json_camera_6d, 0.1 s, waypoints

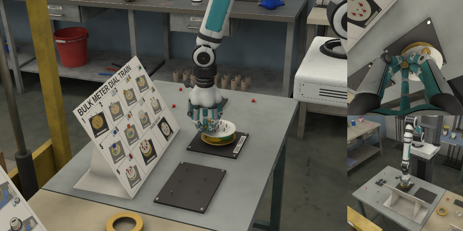R 104 33 1574, 4 88 48, 94 13 -31, 21, tips 0 -18 147, 18 -5 147, 11 15 147, -11 15 147, -19 -6 147. Base. Camera 852, -4 -88 -47
{"arm": {"position": [0.104, 0.033, 1.574], "rotation": [0.336, -0.462, 0.821, 0.941, 0.126, -0.315], "gripper": 0.021, "thumb": [0.000, -0.018, 0.147], "index": [0.018, -0.005, 0.147], "middle": [0.011, 0.015, 0.147], "ring": [-0.011, 0.015, 0.147], "little": [-0.019, -0.006, 0.147]}, "base": [0.000, 0.000, 0.000]}

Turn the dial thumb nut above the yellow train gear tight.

{"arm": {"position": [0.104, 0.034, 1.574], "rotation": [0.590, -0.406, 0.698, 0.806, 0.253, -0.535], "gripper": 0.012, "thumb": [0.000, -0.015, 0.147], "index": [0.013, -0.004, 0.147], "middle": [0.008, 0.011, 0.147], "ring": [-0.007, 0.010, 0.147], "little": [-0.013, -0.004, 0.147]}, "base": [0.000, -0.001, 0.000]}
